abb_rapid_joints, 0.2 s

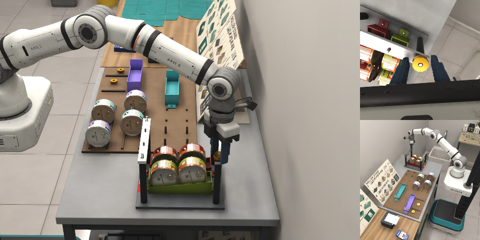R joints 22 59 52 0 70 130, 729 -270 185, 0 0 -100, 47 -88 0, 40. Torso joints 610. Base. Camera 616 -1439 1044, 0 84 -54, 100 0 1
MoveAbsJ [21.9,59.1,51.5,-0.2,69.7,130.2], vmax, fine, tool0;
g_MoveTo 40.2;
Set_torso [609.9];
Set_base [0.0,0.0,0.0];

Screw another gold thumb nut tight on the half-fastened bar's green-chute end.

MoveAbsJ [21.9,59.1,51.5,-0.3,69.6,104.7], vmax, fine, tool0;
